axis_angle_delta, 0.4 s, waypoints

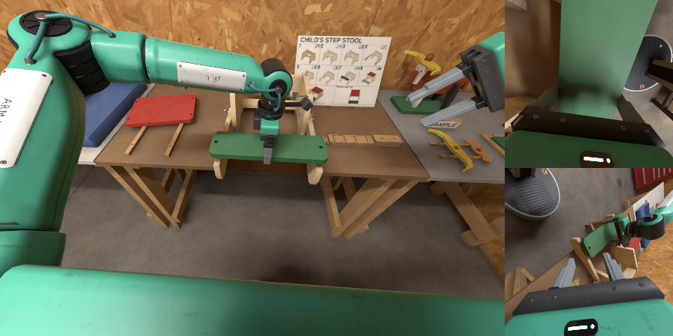R 475 -314 328, 6 67 -74, 23 71 66, 55. L 548 -19 134, 0 0 -100, -100 2 0, 104. Base. Camera 131 3 538, 63 4 -77, 6 -100 0

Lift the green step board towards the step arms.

right position: 0.0 0.0 0.0
left position: 0.0 -0.3 -1.5; gripper: 9.4
base: 0.0 0.0 0.0
